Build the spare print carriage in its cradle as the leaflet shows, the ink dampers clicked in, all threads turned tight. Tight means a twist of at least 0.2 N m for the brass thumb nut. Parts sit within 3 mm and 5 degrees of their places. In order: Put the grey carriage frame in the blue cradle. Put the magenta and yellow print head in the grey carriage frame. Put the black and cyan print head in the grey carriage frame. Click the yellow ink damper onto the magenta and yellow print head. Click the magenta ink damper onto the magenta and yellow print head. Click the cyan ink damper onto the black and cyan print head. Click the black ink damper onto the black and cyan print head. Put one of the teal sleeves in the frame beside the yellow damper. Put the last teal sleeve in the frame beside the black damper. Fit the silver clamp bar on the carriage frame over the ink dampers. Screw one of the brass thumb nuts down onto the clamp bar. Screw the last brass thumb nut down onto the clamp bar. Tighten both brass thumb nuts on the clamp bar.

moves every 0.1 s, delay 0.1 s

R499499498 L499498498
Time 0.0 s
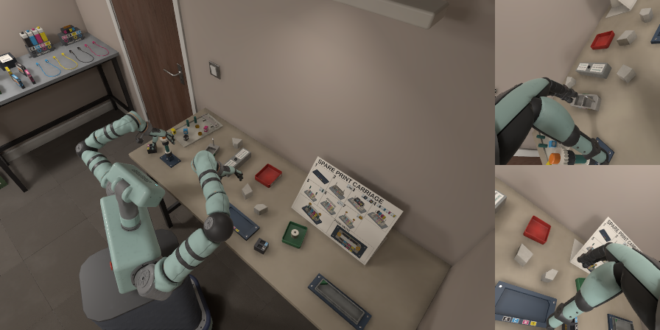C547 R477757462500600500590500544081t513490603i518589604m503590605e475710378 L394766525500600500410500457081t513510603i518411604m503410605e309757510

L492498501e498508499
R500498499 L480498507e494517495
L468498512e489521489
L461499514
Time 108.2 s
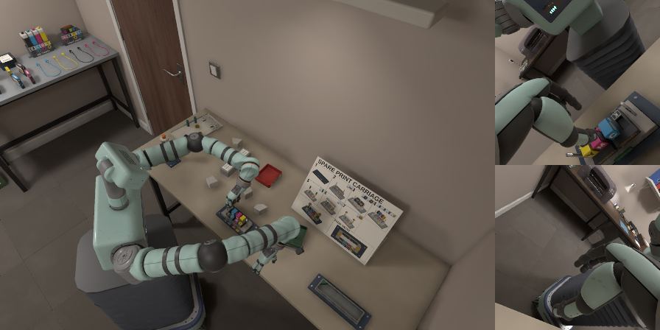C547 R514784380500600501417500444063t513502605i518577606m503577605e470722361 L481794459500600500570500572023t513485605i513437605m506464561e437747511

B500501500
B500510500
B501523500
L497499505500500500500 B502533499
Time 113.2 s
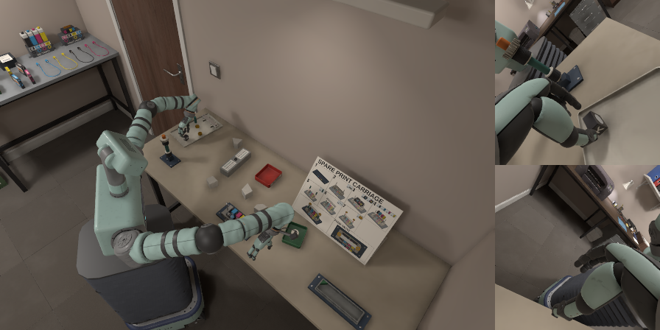C547 R510784395500600500417500445063t513502605i518577606m503577605e467722375 L403814599500600500554500584024t513486605i513436605m506464562e370745568

hold
L499498498
hold
L499499498
L499505498
L499511499
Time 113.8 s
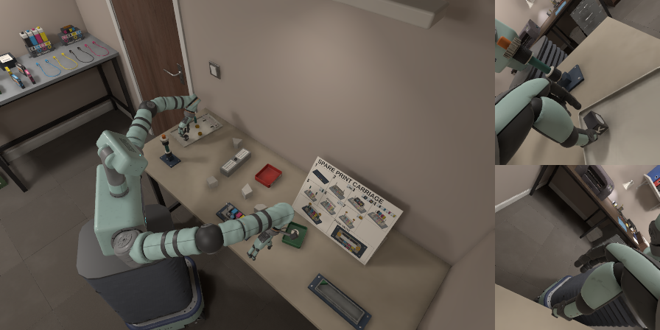C547 R510784395500600500417500445063t513502605i518577606m503577605e467722375 L403814599500600500554500584024t513486605i513436605m506464562e371746569

L499513499
L499510499
L499505499501500501500
hold
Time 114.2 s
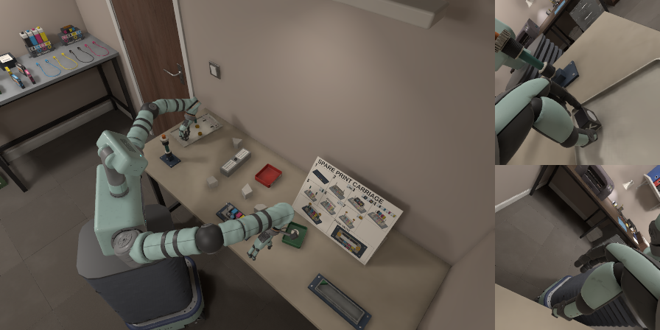C547 R510784395500600500417500445063t513502605i518577606m503577605e467722375 L403820599500600500554500584024t513486605i513436605m506464562e372749569

hold
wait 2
Lt500497500i500502500
Lt500495500i500504500
Lt500495500
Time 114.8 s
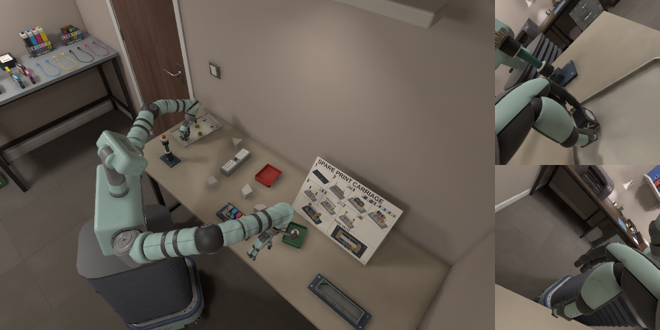C547 R510784395500600500417500445063t513502605i518577606m503577605e467722375 L403820599499600500554500584022t513485605i513437605m506464562e372749569

Lt500495500i500504500
Lt500496500i500504500
Lt500496500i500504500
Lt500496500i500504500
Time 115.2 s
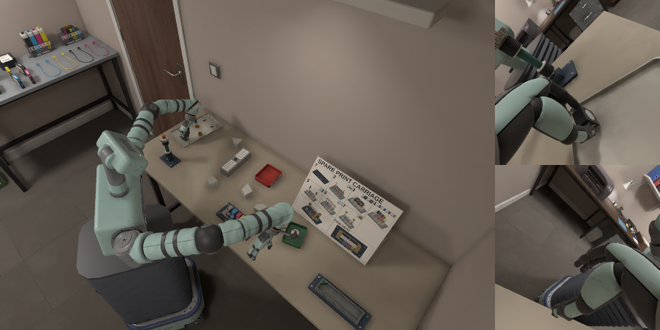C547 R510784395500600500417500445063t513502605i518577606m503577605e467722375 L403820599499600500554500584014t513479605i513442605m506464562e372749569

Lt500495500i500504500
Lt500498500i500501500
Lt501494498i501506498m500500499
Lt501489497i502510497m500500497
Lt501489496i502511497
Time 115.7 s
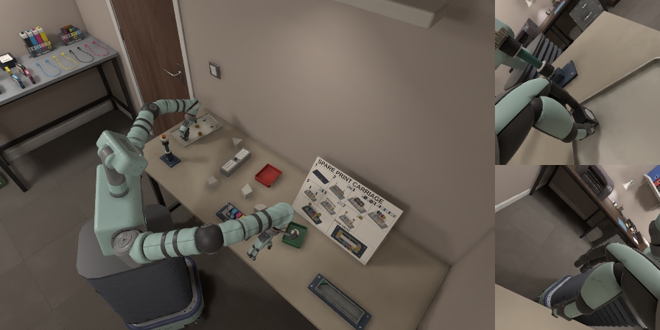C547 R510784395500600500417500445063t513502605i518577606m503577605e467722375 L403820599499600500554500584011t513477604i513444605m506464561e372749569

L499496498t501488496i501511497m500500497
L500485498500501500500t501489497m500500497
L500471497
L502459493500501500500m500500497
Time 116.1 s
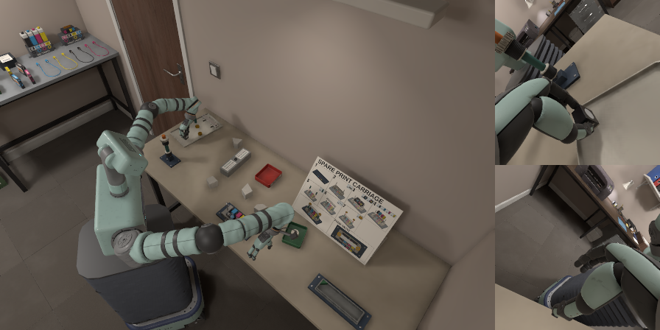C547 R510784395500600500417500445063t513502605i518577606m503577605e467722375 L403814599499600500554500584010t513476604i513444605m506464557e370745568

L505450488500502500500
L510450478500502500500
L515456469m500500498
L521468459499501500500
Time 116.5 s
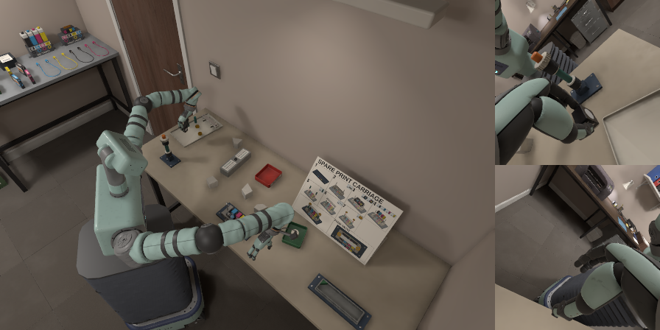C547 R510784395500600500417500445063t513502605i518577606m503577605e467722375 L408793590500600501556499583010t513476604i513444605m506464555e365736567

L525481452499502500500
L527491449499502500500t500489497m500499499e508497499
L528497447499502500500e514498499
L528499446499502500500
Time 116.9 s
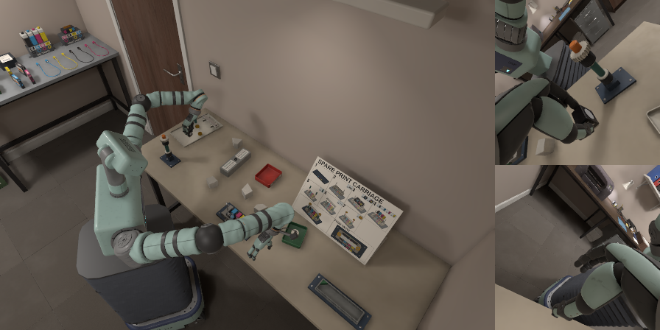C547 R510784395500600500417500445063t513502605i518577606m503577605e467722375 L419789569500600501559499581011t513476604i513444605m506463553e367734567

L527499447
L527499447499501500500
L527499447499502500500
L528499447
